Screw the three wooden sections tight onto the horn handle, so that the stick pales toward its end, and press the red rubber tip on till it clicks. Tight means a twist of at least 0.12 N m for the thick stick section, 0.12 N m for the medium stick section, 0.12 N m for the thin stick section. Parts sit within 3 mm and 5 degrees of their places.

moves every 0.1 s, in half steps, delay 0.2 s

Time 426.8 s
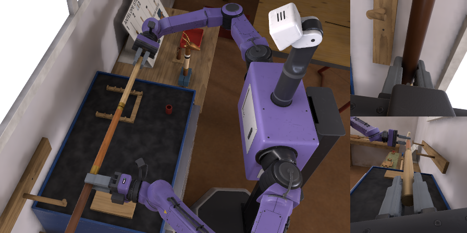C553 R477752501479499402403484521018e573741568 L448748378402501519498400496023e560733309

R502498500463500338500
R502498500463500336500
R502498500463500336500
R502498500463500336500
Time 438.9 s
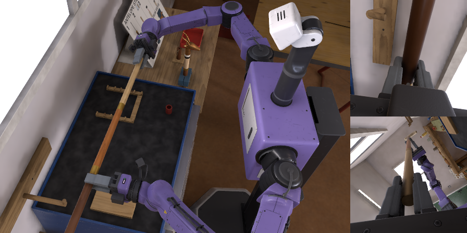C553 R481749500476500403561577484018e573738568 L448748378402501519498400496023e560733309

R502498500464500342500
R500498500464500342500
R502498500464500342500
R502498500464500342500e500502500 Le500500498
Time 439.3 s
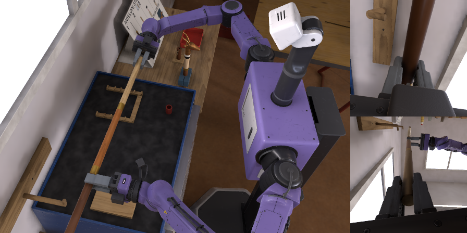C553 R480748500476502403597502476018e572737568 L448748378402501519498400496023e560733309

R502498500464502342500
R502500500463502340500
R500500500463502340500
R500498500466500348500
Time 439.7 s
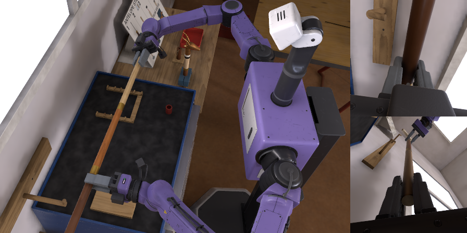C553 R478747500478503403564425483018e573737568 L448748378402501519498400496023e560733309

R500498500475500388500
hold
hold
R502500500
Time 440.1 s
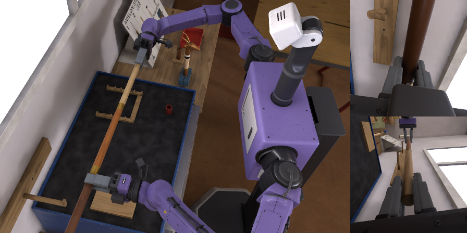C553 R476748501479502402505400497019e572736568 L448749378402502519497400496023e560733309

hold
hold
R502500500498500498530
hold
hold
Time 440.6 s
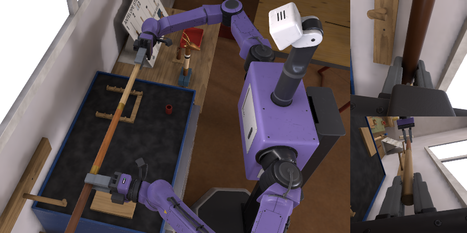C553 R476749501479502402501400498023e572736568 L448749378402502519497400496023e560733309

hold
R500500502500500502500
R503500510503500514500
R506500524508500531500
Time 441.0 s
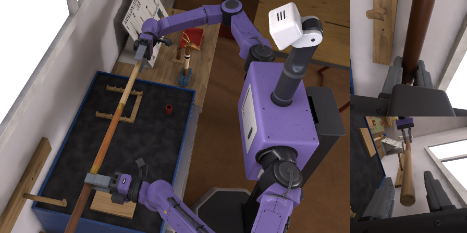C553 R477749501479501402501400498048e572736568 L448748378402501519498400496023e560733309

R510500547515500563500
R515500565521500593500 L502496500
R521508569527498616500 L502488502
R528518556534498628500 L500476502
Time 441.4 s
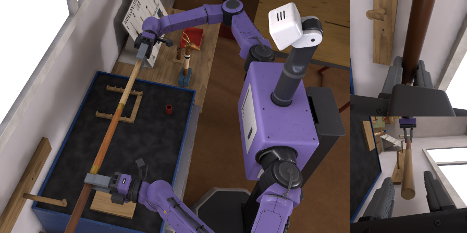C553 R478748506478502402526404492048e574737569 L448749378402501519498400496023e560733309

R533530532539494633500 L500456502
R533538511545492635500 L500436500
R534544493547486635500 L500422500e510486495
R535546483549484635500 L500418500
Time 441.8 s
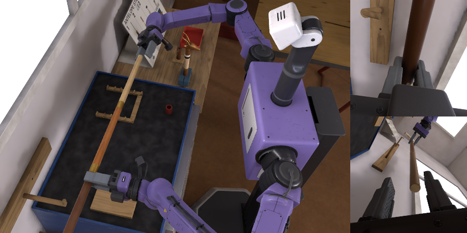C553 R485752512477508403585454476048e579737570 L448742378402501519498400496023e561731309

R534548479549480635500 L500430502
R534548479547476635500 L500446500
R536550479547472635500 L502468500
R536550479547468633500
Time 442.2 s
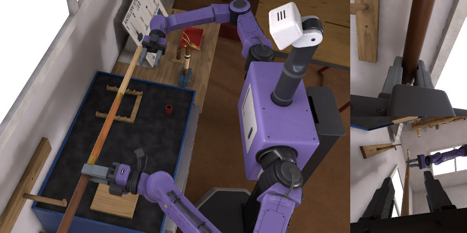C553 R491760509479517404595527484048e582737570 L448732378402501519498400496023e561729308

R538552477545466633500 L502492500
R538552477544462631500
R538552477542458629500
R536552479542454629500
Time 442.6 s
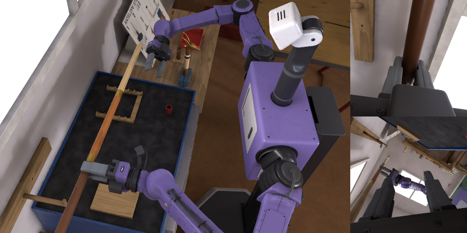C553 R497768505480525405562578508048e585737570 L448731378402501519498400496023e562729308

R536552479542450627500
R537552481542446627500
R537550481540442625500
R539550481540438625500
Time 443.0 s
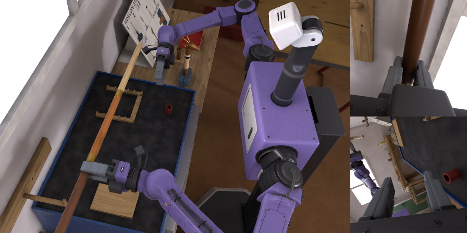C553 R502778503483535408494593536048e588738571 L448731378402501519498400496023e562729308

R539550481538434623500
R537548481538432621500e510496503
R537548481535430616500e506496502
R535546481533430608500e504496502
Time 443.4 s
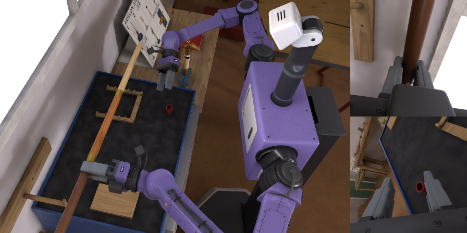C553 R507787500488546412422550537048e590738571 L448731378402501519498400496023e562729308

R529540484527442588500e502500502
R519530488519456565500e500500502
R511516493511472539500
R506508498
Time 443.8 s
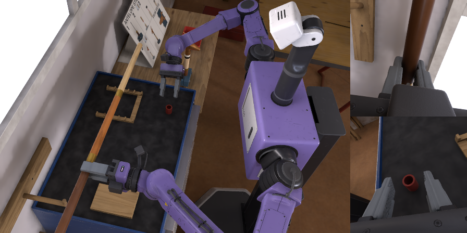C553 R509793498491553416402508516048e591738571 L448731378402501519498400496023e562728308

hold
hold
hold
hold
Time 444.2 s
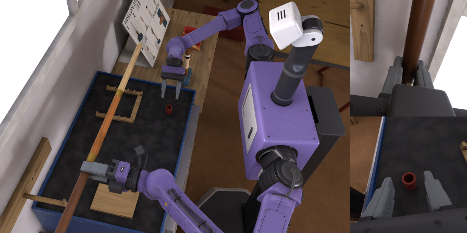C553 R510794498492554417400499509048e591737571 L448731378402501519498400496023e562728308

R502506496
R501514490
R503530482
R504542474
R502546470502502498500
R498544470
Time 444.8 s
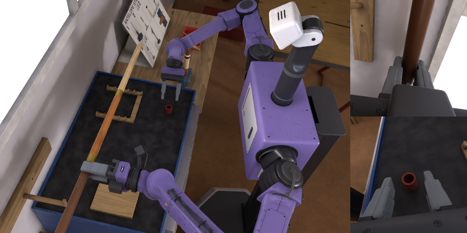C553 R510797495492554417400499509048e589738571 L448731378402501519498400496023e562728308

R498534472
R498526476500500500500
R499520482
R499514488
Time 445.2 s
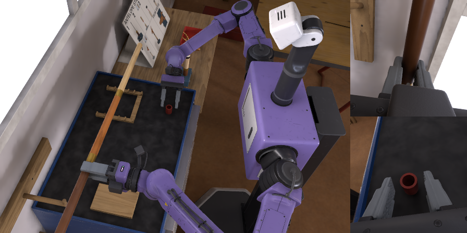C553 R509803491492555417401500510048e584739570 L448731378402501519498400496023e562728308

hold
hold
hold
R502500500
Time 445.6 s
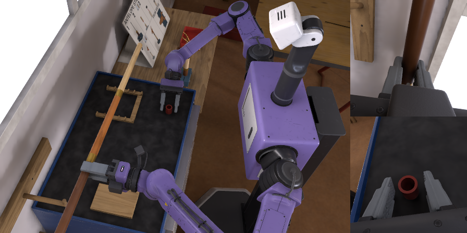C553 R509805489492555417400500510048e582739570 L448731378402501519498400496023e562728308

R502500500500500500460
R502500500500500500460
R500500500500500500460
R500500500500500500490
R500500500500500500490
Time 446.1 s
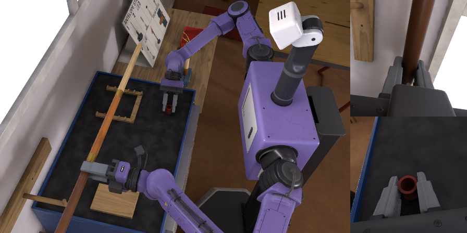C553 R509805489492555417400500510025e582739570 L448731378402501519498400496023e562729308

R500500500500500500490
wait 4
R502482500
R500462504502502502500
R494430525514506503500
R484408555531510506500 L502498500
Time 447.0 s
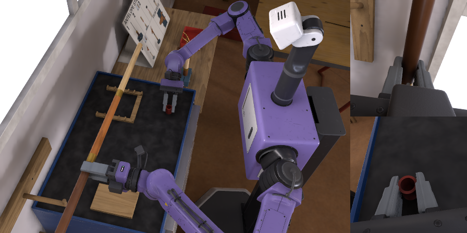C553 R509804489492555417400500510025e583739570 L448731378402501519498400496023e562729308

R469402595551518508500 L502506500
R458410630567524509500 L502516500
R448418653579530510500 L502540500
R440422661587532511500 L500558500
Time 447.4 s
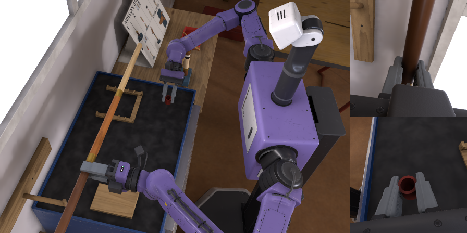C553 R507791498486567427401495515025e591737571 L448731378402501519498400496023e562729308

R435416642595534513500 L500572498
R433406612603538514500 L500574498
R431396568610540515500e370474484 L502564500
R432388531614542517500e331468465 L502548500
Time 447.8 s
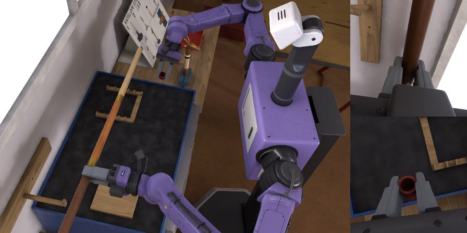C553 R499778521473590467405480524025e589735571 L448740378402501519498400496023e561731308

R436384499614542519500e309444439 L500528500
R438384479610542519500 L500514500
R447406466590536517500
R457434463567526515500
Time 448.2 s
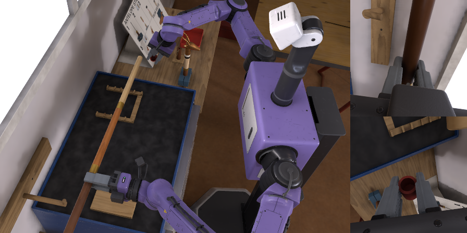C553 R489760527466590529412459525025e563728564 L448748378402501519498400496023e560733309

R472464470541516509500
R482486479e460456455
R491498489
hold
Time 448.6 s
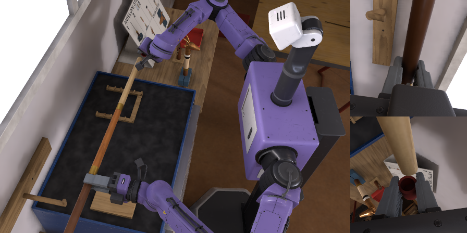C553 R483750520467571562419445520025e548716553 L448748377402501519498400496023e560733309

hold
hold
hold
hold
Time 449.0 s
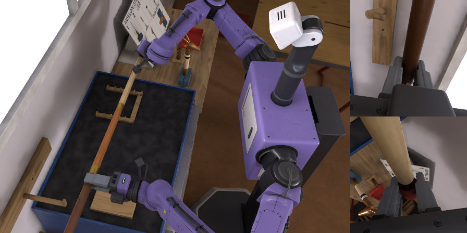C553 R482750519467570564419445519025e547715551 L448748378402501519498400496023e560733309

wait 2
R500498498
R500498494
R499498492500498500500
R499498492
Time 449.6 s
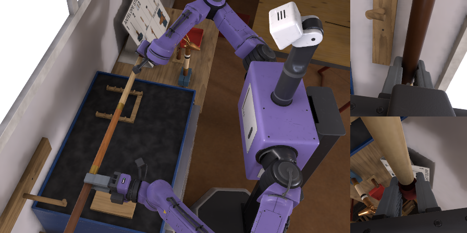C553 R482750519467570564419445519025e547715551 L448748378402501519498400496023e560733309

R499498492
R499500490
R499500490
R497500488
